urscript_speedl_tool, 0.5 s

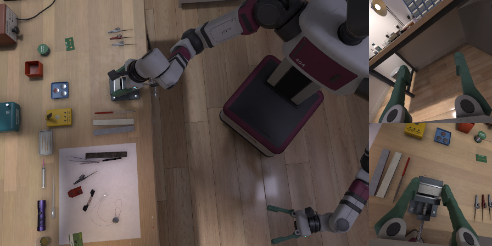R -226 997 335, -66 75 -5, -9 0 100, 49. L 311 1161 -132, -100 9 -4, -1 31 95, 100. Camera 1822, 0 98 20, 100 0 0

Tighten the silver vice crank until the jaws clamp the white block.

speedl(in_tool([-0.001, 0.000, 0.001, 0.00, 0.00, 0.00]), a=5) # right
rq_move(97) # right
speedl(in_tool([0.000, 0.000, 0.000, 0.00, 0.00, 0.00]), a=5) # left
rq_move(0) # left
